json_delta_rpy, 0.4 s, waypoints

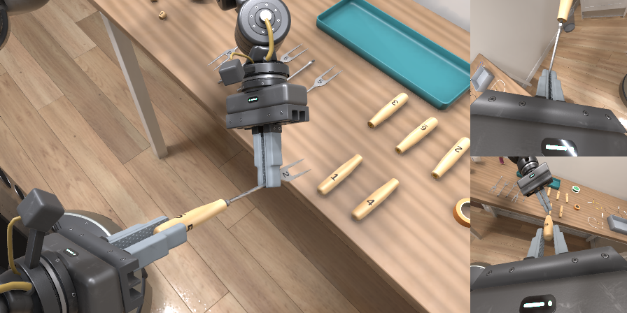R 462 335 225, -12 87 -48, 84 35 41, 19. L 436 492 143, 72 -47 -51, -69 -42 -59, 4. Camera 673 309 664, -47 27 -84, 56 82 -5

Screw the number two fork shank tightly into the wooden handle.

{"right": {"position": {"x": 0.0, "y": 0.7, "z": -0.2}, "rotation": {"roll": -21.8, "pitch": 43.3, "yaw": -36.4}, "grip": 0.00}, "left": {"position": {"x": -1.8, "y": -1.0, "z": -1.0}, "rotation": {"roll": 1.2, "pitch": -15.5, "yaw": 8.0}, "grip": 0.00}}
